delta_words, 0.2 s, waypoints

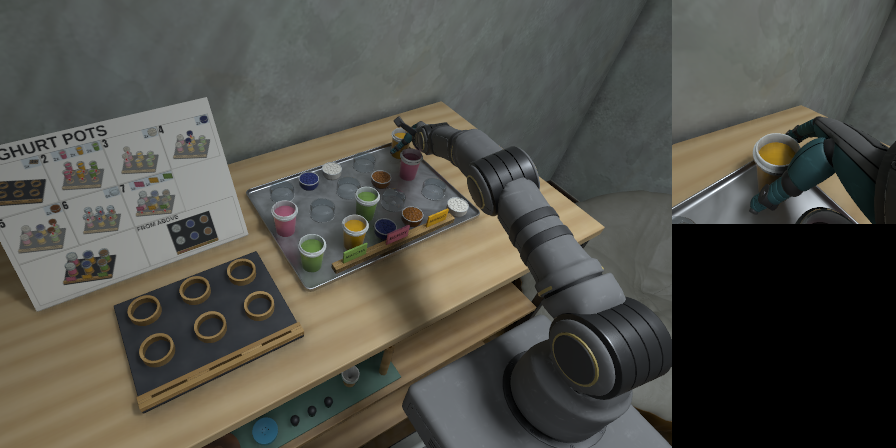R 211 688 951, -46 79 41, 57 -9 82, 79, tips 13 -7 104, 18 85 106, 3 85 106. Base. Camera 738, 4 73 68, 100 -5 0

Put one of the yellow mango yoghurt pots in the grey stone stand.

R up 1 tipaway 1 cw 1 close 6t500506500i500497500m500495500 B500500500
